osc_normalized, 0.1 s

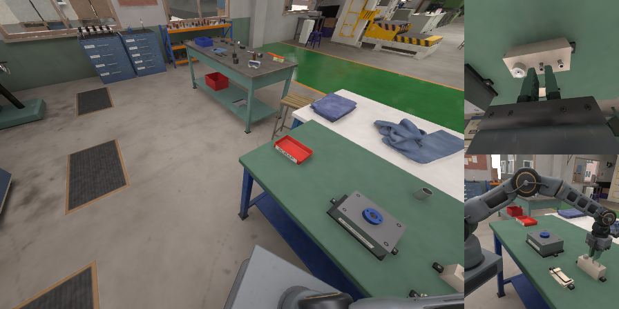R 387 -478 95, 0 0 -100, -46 -89 0, 15. Base. Camera 10 204 684, 60 32 -73, 47 -88 0

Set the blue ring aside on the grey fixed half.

[0.015, 0.050, 0.019, 0.000, 0.000, 0.000, -0.16, 0.000, 0.000, 0.000]
